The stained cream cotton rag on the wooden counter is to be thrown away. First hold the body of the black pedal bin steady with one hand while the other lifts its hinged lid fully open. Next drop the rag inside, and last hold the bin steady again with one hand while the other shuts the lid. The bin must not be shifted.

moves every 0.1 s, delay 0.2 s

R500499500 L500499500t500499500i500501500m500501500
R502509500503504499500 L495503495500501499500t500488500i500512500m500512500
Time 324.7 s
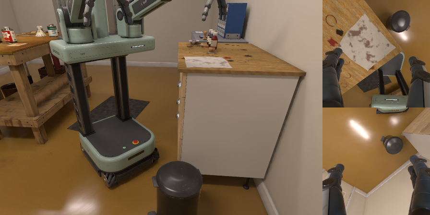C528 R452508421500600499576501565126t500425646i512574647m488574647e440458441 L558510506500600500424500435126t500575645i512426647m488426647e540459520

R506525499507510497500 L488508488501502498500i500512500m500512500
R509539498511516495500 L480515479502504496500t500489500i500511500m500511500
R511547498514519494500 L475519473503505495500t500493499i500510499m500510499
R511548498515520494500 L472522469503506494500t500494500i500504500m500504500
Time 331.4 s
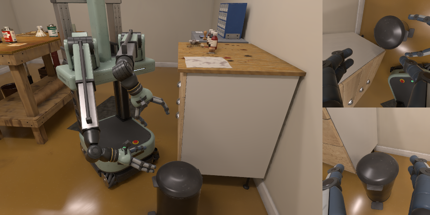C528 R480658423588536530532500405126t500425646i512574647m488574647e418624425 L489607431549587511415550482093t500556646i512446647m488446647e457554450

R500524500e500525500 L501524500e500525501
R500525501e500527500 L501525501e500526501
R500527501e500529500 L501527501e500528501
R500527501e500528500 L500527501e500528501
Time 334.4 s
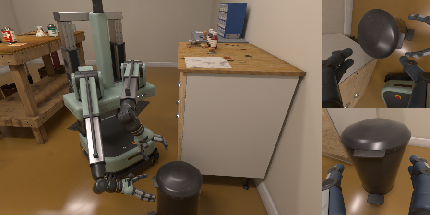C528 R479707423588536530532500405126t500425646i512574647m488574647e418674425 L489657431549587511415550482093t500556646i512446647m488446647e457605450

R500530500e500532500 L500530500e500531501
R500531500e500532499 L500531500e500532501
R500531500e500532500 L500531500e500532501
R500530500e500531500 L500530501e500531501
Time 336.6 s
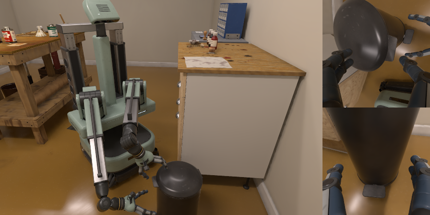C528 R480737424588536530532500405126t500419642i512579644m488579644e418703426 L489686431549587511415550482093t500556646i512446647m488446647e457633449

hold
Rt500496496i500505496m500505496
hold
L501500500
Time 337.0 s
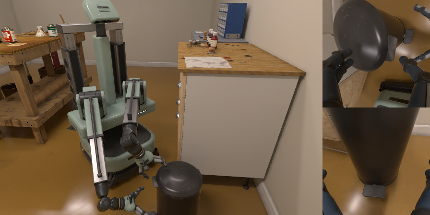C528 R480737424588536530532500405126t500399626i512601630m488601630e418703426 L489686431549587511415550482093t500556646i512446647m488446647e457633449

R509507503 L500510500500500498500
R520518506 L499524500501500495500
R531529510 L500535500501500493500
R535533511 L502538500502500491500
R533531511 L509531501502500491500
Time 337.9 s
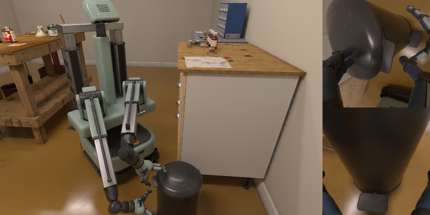C528 R493750428588536530533500405126t500399626i512602629m488602629e431715428 L492700431559580513422560484093t500556646i512446647m488446647e454649448

hold
hold
hold
hold
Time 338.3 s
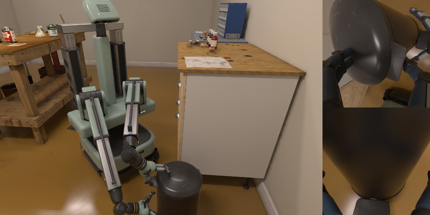C528 R497754429588536530533500405126t500399626i512602629m488602629e434718429 L496701432562578513424563484093t500556646i512446647m488446647e456650449

Rt500502502i500497502m500497502
Rt500512510i500487508m500487508
Ri500487508m500487508
Rt500511509i500487508m500487508
Rt500510508i500489507m500489507
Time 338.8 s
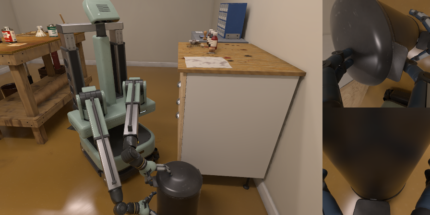C528 R497754429588536530532500405126t500407633i512593635m488593635e434718429 L496701432562578513424563484093t500556646i512446647m488446647e456650449

Rt500510507i500490507m500490507
Rt500501500i500498501m500498501
Rt500501500i500497501m500499500
hold
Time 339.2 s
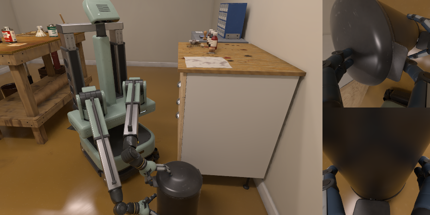C528 R497754429588536530532500405126t500416640i512585640m488582642e433718429 L496701432562578513424563484093t500556646i512446647m488446647e456650449

Rt500504502i500495503m500497501 L501494500500500501500
L502486500499501503500
L505475501499501505500
Ri500494503m500499501 L507466501499502506500
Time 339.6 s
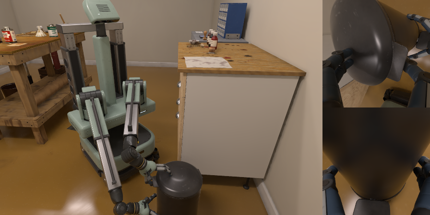C528 R497754429588536530532500405126t500416640i512585640m488581641e434718429 L496699432561578513424562484094t500556645i512446647m488446647e457649449

Rt500502501 L510455502499502505500t500499500
L513445502
Ri500495502 L518438503500502502500t500497500
L523434504500502500500
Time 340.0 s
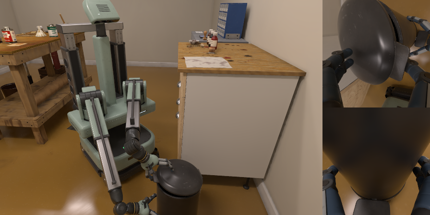C528 R497754429588536530532500405126t500416640i512585640m488581642e433718429 L498687432557582511420558485095t500558645i512446647m488446647e461637451

L528434505500503499500
L532435507500503499500t500497501
L537437508500503498500t500497501
L540440508501503497500t500497501
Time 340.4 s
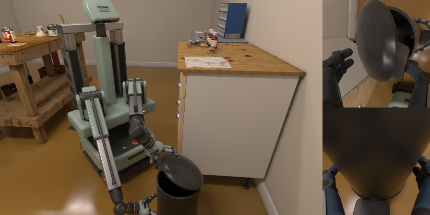C528 R497754429588536530532500405126t500416640i512585640m488581642e434718429 L506667434557582509419558487094t500557645i512446647m488446647e467619453

Ri500495503 L545444509501503496500
L549448510501503496500
L553453511500503496500
L557458512500503496500
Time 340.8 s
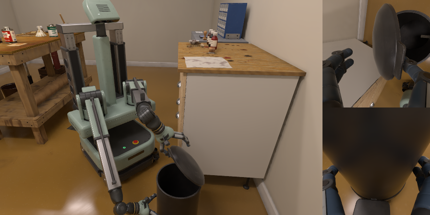C528 R497754429588536530532500405126t500416640i512585640m488581642e433718429 L519649436560580508421560490093t500555646i512446647m488446647e477605455

L560464512500503496500
L562469513501503495500
L560475513501503493500
L555481512501503491500
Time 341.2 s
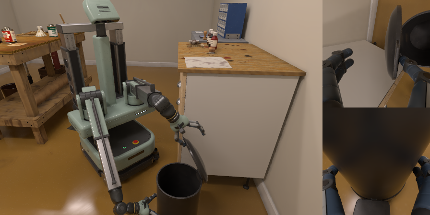C528 R497754429588536530532500405126t500416640i512585640m488581642e433718429 L538637440563577506423563493093t500555646i512446647m488446647e491596459

L547486511500502490500t500499500
L538491509500502490500
Rm500498501 L529494507500502491500
L522497505501502492500t500501500
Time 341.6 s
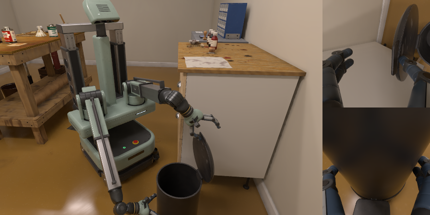C528 R497754429588536530532500405126t500416640i512585640m488581642e433718429 L554631443570571505429570495092t500555646i512446647m488446647e502594462

L514498504
Rm500499501 L508499502500500497500
L503499501
hold
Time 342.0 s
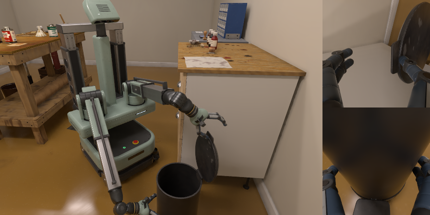C528 R497754429588536530532500405126t500416640i512585640m488581642e433718429 L560630444575566504434575497093t500556646i512446647m488446647e504596464

Rm500498501
hold
Ri500497502m500499501 L498496500500501501500t500491500i500508500m500508500
Rt500501500i500499500m500499500 L490485499501504504500t500487500i500512500m500512500
Rt500498499i500502499m500502499 L479474498501507508500i500512500m500512500
Rt500496497i500504497m500504497 L466468497502511512500t500493500i500512500m500512500
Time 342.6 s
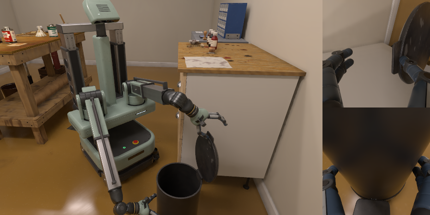C528 R497754429588536530532500405126t500416640i512585640m488581642e433718429 L560630444575566504434575497087t500552646i512449647m488449647e504595464

Rt500492495i500507495m500510493 L458470497502513516500i500512500m500512500
Rt500484488i500516489m500520487 L454476498503515518500t500497500i500512500m500512500
R500499500t500486489 L454481499503516518500t500494500i500505500m500505500
Ri500509494 L455483500503517518500t500489500i500505500m500505500
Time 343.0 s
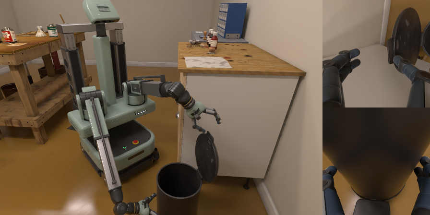C528 R497754429588536530532500405126t500411636i512590636m488587638e434718429 L550622443566575497425566506063t500543646i512464647m488464647e499582467

Rt500496496i500503498 L457483501503517518500t500496500i500501500m500501500
L458482501503517519500t500497499i500505499m500505499
L463483500503515517500t500495500i500502500m500502500
L474487500502510512500t500495499i500502499m500502499
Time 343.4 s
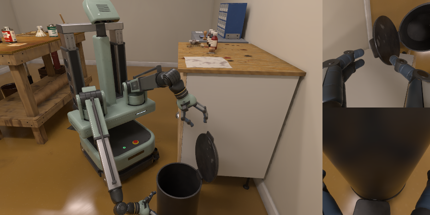C528 R497754429588536530532500405126t500399626i512603628m488602629e434718429 L535617443548587489416549523050t500535646i512469647m488469647e496572471

Lt500499500i500500501m500500501
L495497500500502503500t500499500i500502500m500502500
Li500500501m500500501
Lt500497500i500502500m500502500
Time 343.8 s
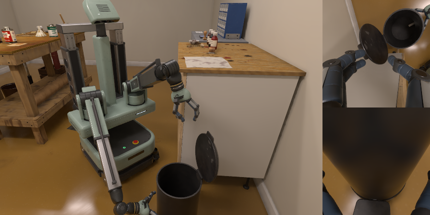C528 R497754429588536530532500405126t500398626i512603629m488602629e434718429 L526613443536592487414538533044t500532645i512471647m488471647e496568472

Lt500498500i500499500m500499500
R500498500 L500498500t500499500
R500494500e500495500 L500495501i500499500m500499500e500496500
R500490500e500491500 L500490501e500491500
R500484500e500485500 L500485501e500486501
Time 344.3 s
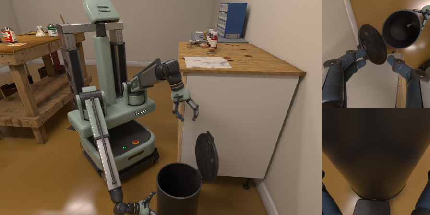C528 R497754429588536530532500405126t500398626i512603629m488602629e434718429 L526613443535593486414537534042t500530645i512471647m488471647e496567472

R500480500e500481500 L500480500e500481500
R500475500e500476500 L500475500e500476499
R500469500e500471500 L500469500e500470499
R500465500e500466500 L500465500e500466500
